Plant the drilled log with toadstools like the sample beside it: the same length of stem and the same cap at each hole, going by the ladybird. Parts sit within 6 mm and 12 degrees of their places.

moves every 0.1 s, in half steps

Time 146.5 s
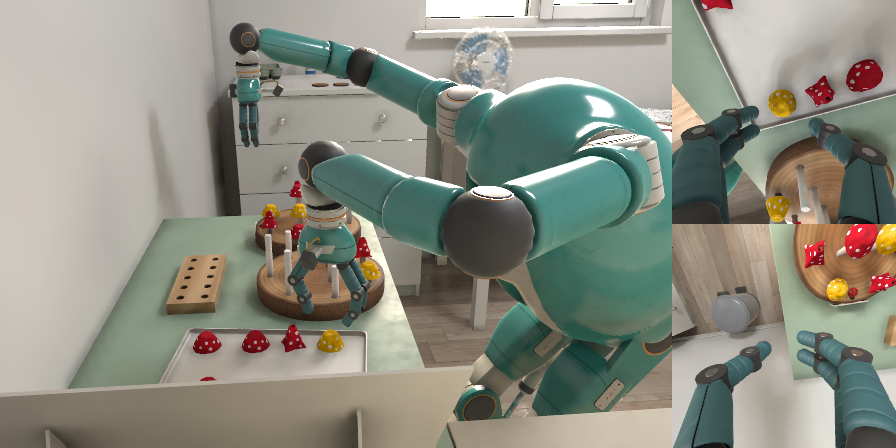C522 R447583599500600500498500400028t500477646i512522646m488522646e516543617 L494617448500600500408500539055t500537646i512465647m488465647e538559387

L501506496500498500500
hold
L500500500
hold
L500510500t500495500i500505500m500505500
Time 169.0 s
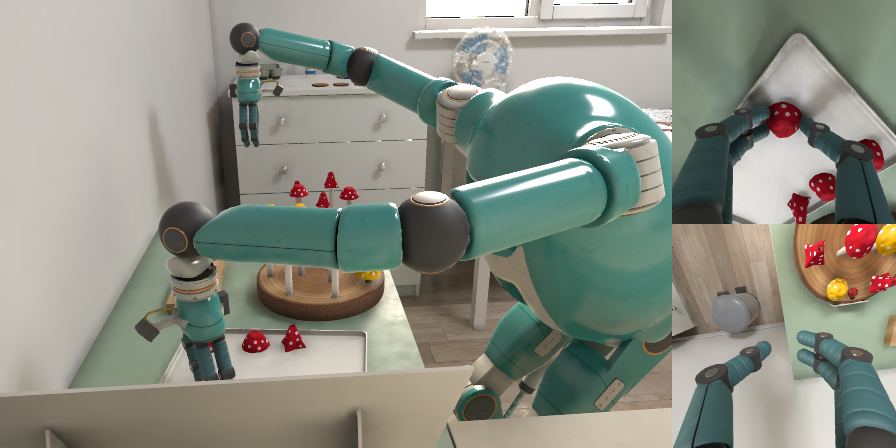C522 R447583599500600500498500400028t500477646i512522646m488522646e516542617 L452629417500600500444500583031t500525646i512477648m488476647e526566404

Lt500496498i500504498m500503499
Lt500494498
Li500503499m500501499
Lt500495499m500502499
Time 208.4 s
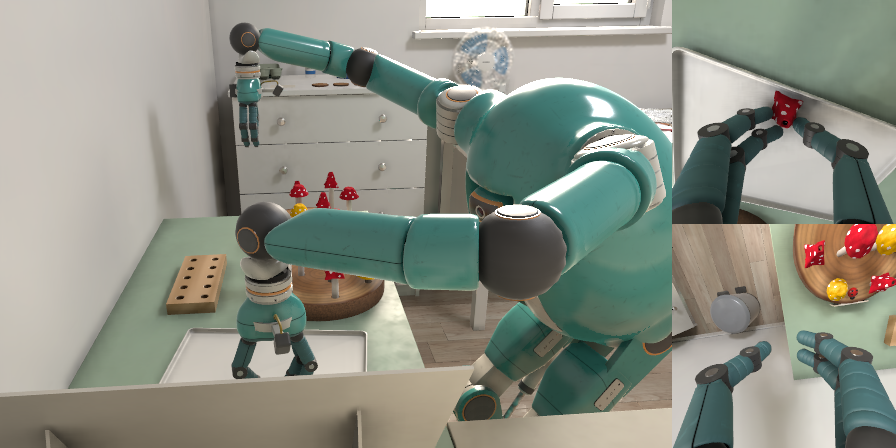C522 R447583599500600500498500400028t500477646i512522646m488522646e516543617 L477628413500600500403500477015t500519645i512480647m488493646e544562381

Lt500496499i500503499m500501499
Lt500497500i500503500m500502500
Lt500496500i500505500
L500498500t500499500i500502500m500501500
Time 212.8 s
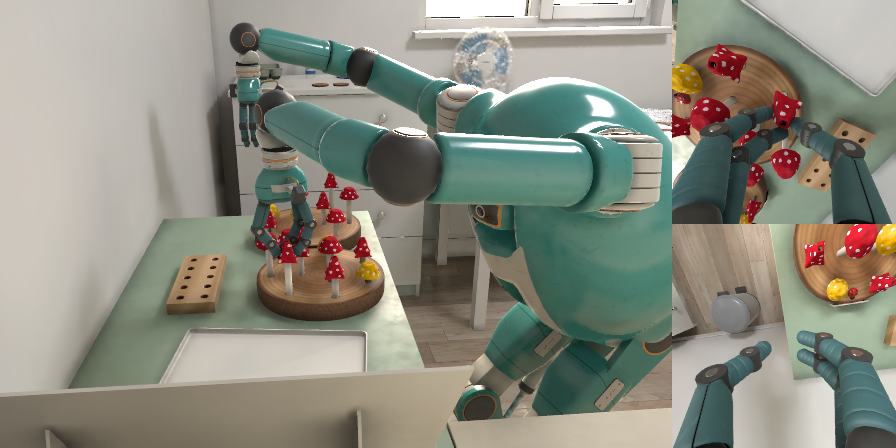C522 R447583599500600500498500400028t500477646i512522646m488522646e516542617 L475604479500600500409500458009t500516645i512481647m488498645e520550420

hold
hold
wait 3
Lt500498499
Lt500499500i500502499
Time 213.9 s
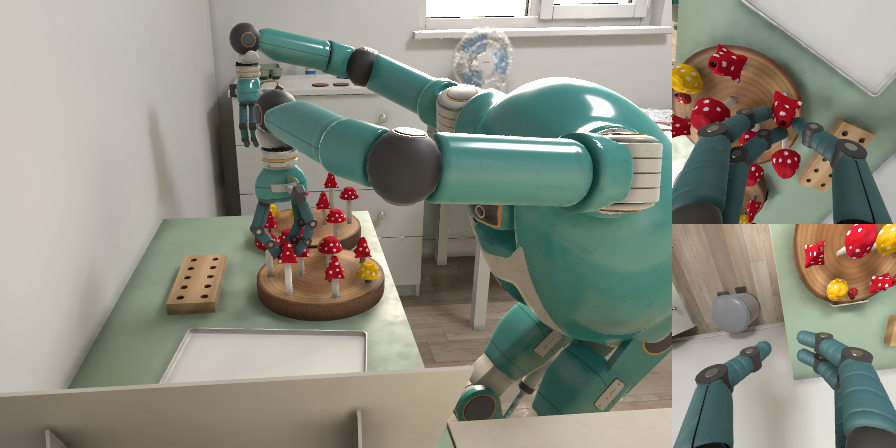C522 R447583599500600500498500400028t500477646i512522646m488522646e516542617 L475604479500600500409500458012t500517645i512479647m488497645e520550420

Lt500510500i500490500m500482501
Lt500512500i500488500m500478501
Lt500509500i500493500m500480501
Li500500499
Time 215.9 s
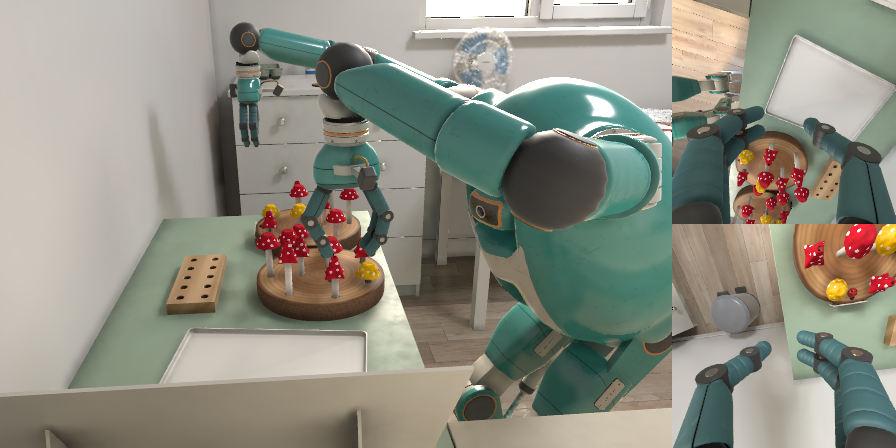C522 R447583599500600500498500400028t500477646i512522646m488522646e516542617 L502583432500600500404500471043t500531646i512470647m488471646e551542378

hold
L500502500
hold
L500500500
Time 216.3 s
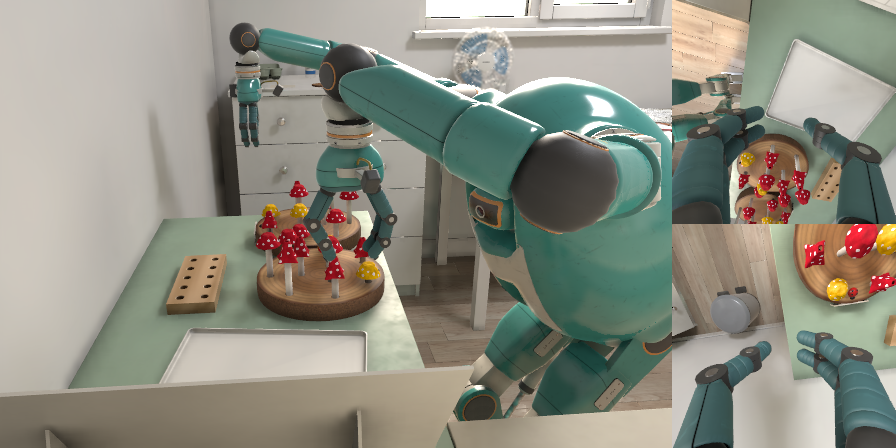C522 R447583599500600500498500400028t500477646i512522646m488522646e516542617 L502583431500600500404500472043t500531646i512470647m488471646e552542377

hold
hold
hold
hold
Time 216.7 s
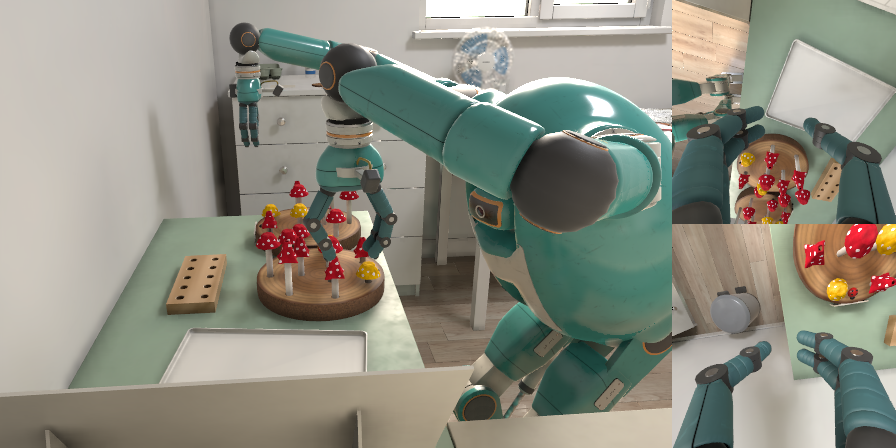C522 R447583599500600500498500400028t500477646i512522646m488522646e516542617 L502583431500600500404500472043t500531646i512470647m488471646e552542377

hold
hold
hold
hold
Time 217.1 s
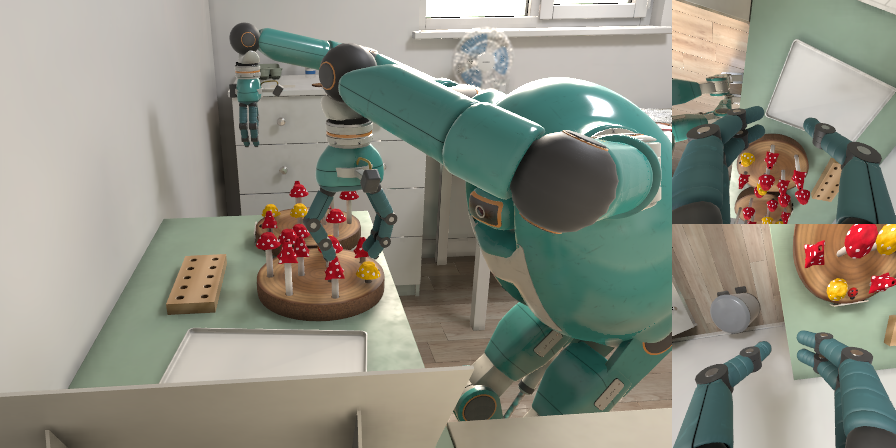C522 R447583599500600500498500400028t500477646i512522646m488522646e516542617 L502583431500600500404500472043t500531646i512470647m488471646e552542377

done
